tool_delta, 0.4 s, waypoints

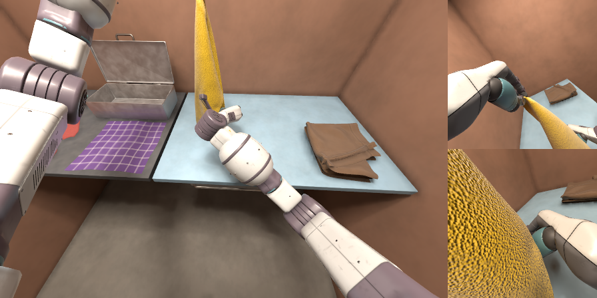R 8 441 619, -23 58 78, 95 -2 30, 0, tips 18 53 151, 30 65 153, 5 69 154. L -72 16 618, 50 86 1, -86 50 -3, 0, tips 19 -55 151, 29 -66 154, 6 -66 154. Base. Head 3 49. Camera 1406, 0 75 66, 100 0 0

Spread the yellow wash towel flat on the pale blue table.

R503505498502499497500t508531485i498479490m501487494 L500500499t507469484i499523488m501511495 B500500500
